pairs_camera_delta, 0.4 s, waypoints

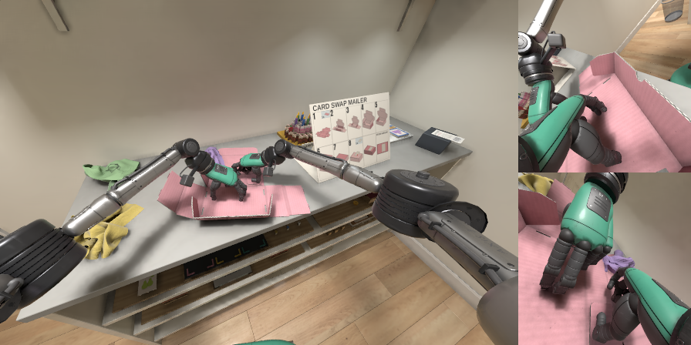R -54 25 694, -21 67 71, -90 -41 13, 29, tips 15 16 107, 16 78 108, 6 44 74, -10 40 66, -21 39 60. L -111 87 613, -6 74 67, -99 1 -11, 78, tips 15 0 125, 24 -93 125, 6 -94 125, -10 -41 66, -22 -39 60. Base. Head -6 33. Camera 489, 1 -75 -66

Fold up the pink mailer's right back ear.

R: position x=+30 y=-22 z=-19 rotation rx=+0.0 ry=+0.1 rz=+0.1 grip=+1 thumb thumb_x=+1 thumb_y=-1 thumb_z=-1 index index_x=+0 index_y=+0 index_z=+0 middle middle_x=+0 middle_y=+0 middle_z=+0 ring ring_x=+0 ring_y=+0 ring_z=+0 little little_x=+0 little_y=+0 little_z=-1 | L: position x=-2 y=+13 z=+10 rotation rx=-1.0 ry=-1.6 rz=+1.7 grip=+7 thumb thumb_x=+0 thumb_y=+1 thumb_z=+0 index index_x=+0 index_y=-1 index_z=+1 middle middle_x=-1 middle_y=-12 middle_z=+2 ring ring_x=+0 ring_y=+1 ring_z=+0 little little_x=+0 little_y=-1 little_z=+0 | base forward=+0 left=+0 turn_left=+0.0 | head pan=+0.1 tilt=+0.0
